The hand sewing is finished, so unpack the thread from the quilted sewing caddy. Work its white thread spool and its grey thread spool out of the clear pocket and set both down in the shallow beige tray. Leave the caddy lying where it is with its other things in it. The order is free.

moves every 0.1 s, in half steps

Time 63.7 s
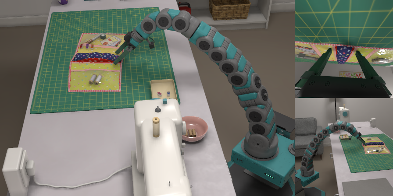C537 R462764674434575504494500400080e564729657

R555508477496518485500
R557508476496518485500
R556508475497518483500
R555508477495518482500
R554508479494518484500
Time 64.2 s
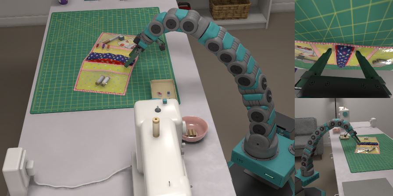C537 R475764669443581511480499402080e572724646

R557508478496518485500
R557508476496518485500
R556508475494520484500
R557508478494520484500
R553506480495516487500
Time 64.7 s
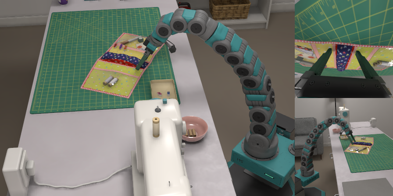C537 R492764662456588518462500408080e578721637

R533506486496510489500
R513506495
R503506499
hold
hold
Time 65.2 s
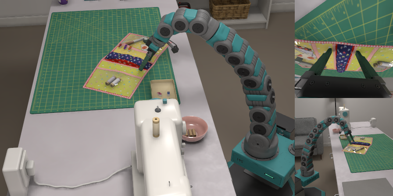C537 R495764661459590518459500409080e579720636

hold
R502476501504500506500
R501448498507500514490
R498438495502500519500
R492446490496500518500
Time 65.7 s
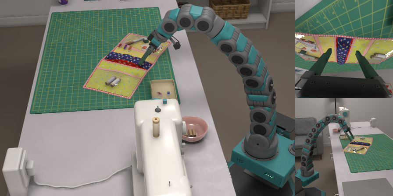C537 R494754660450585520459497409080e583718635

R485466484483500514500
R483484479471498511500
R481494478467496509500
R480494476465494508500
R477494474465496508500
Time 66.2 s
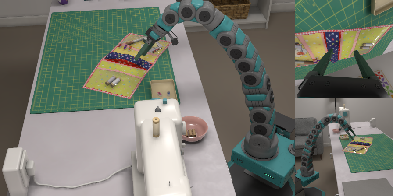C537 R488750654443582495463469413070e583717645

R476494476465496508500
R478494477465496508500
R480492476467496509500
R480490476467496509500
R478488477467496509500
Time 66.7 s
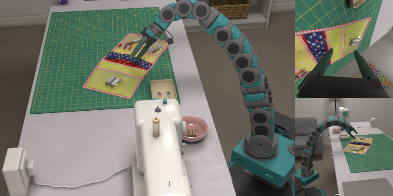C537 R482749648438571468469440426070e581720656

R478488477465496508500e494514528
R482488476468496507500
R490494489480498504500
hold
R503498499499500502500
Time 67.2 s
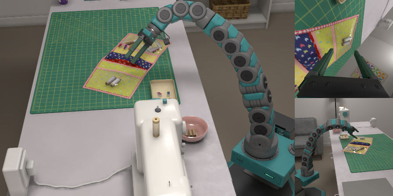C537 R478747644436562454473426438070e579723661

hold
R500500500503500499500
R495510497513500495500
R490522493524500491500
R486528491530500487500
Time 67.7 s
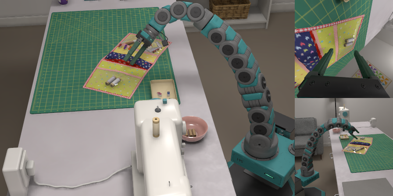C537 R477750643439570462470436430070e576723658

R488528492531500486500
R487528494530500487500
R490524493529500489500
R487524494525500489500
R491524496520500490500
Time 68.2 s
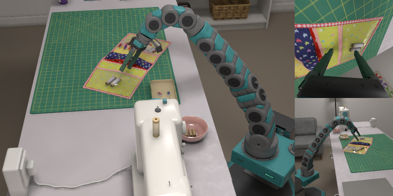C537 R473757642448583482464459416070e563727651

R496518498513500495500
R501518498
R504508500
R502504501
hold
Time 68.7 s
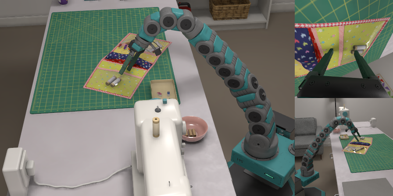C537 R473760641449585487464465414069e561728648

hold
R498500499
R497496497
R496496489
R494498484
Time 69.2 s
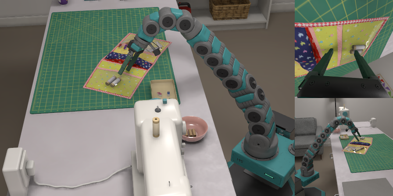C537 R472760640450585487463465414070e560729648

R495498482
R494498484
R495498482
R496496485497500501500
R498490490487500505500
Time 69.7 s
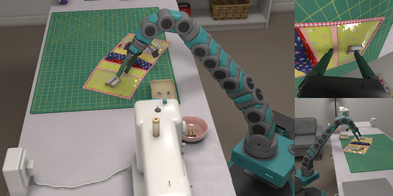C537 R470760636450585486463464414070e557731647

R499484497477500511500
R505482503472500513500
R505482503472500513500
R503480503472500513500
R504482502473500512500
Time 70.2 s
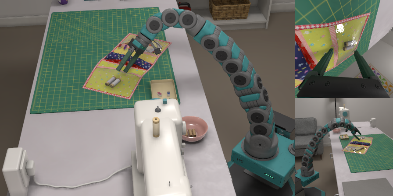C537 R470756637440572464469438428070e568726652

R505480503473500512500
R504480502473502512497
R498486504476510500500
R492494507476518489500
R491498509476520485500
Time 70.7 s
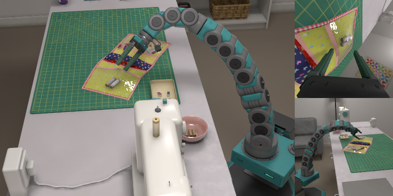C537 R469752638436561454463423448067e571726658

R494500508475522482495
R496500509477522483500
R497500507477520483497
R498500508477520483500
R498502510477522483500
